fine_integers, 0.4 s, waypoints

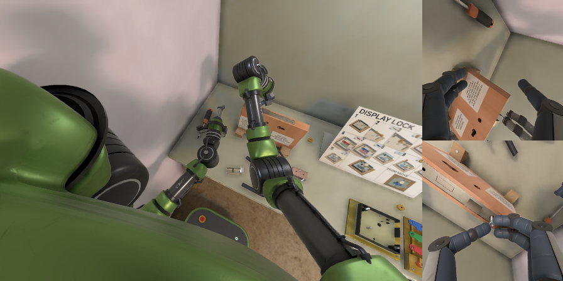R 639 76 217, 9 -7 -99, -67 74 -11, 3, tips 0 -11 129, 12 9 131, -12 8 131. L 534 197 172, 83 9 -55, 50 30 81, 90, tips 0 54 146, 12 -53 147, -12 -52 147. Base. Camera 91 31 825, 43 22 -88, 46 -89 0
63866,7599,21675,-11092,28741,-1528,288,0,-1119,12894,1152,917,13059,-1151,841,13059,53356,19718,17186,12919,18638,8040,8974,0,5425,14572,1152,-5280,14672,-1151,-5238,14693,0,0,0

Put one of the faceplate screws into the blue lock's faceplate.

64234,7487,21573,-11568,29896,-92,196,0,-1119,12949,1152,792,13091,-1151,868,13075,53324,19702,17208,12954,18484,8081,9011,0,5454,14568,1151,-5319,14669,-1151,-5312,14683,5,-12,-3
